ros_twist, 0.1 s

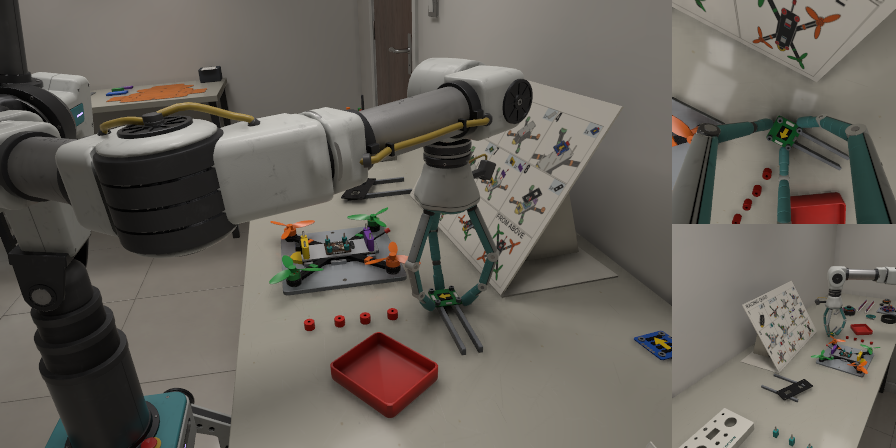R 662 -265 17, 0 -1 -100, 1 -100 1, 42, tips 0 -24 199, 24 14 200, -26 15 199. Base. Camera 468 -860 428, 7 90 -42, 99 -11 -8

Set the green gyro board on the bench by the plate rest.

twist: {linear: {x: 0.000, y: 0.000, z: 0.000}, angular: {x: 0.00, y: 0.00, z: 0.00}}
gripper: {position: 0.044}
thumb: {thumb_x: 0.000, thumb_y: -0.017, thumb_z: 0.002}
index: {index_x: 0.009, index_y: 0.014, index_z: 0.001}
middle: {middle_x: 0.000, middle_y: 0.000, middle_z: 0.000}
cmd_vel: {linear: {x: 0.000, y: 0.000}, angular: {z: 0.00}}
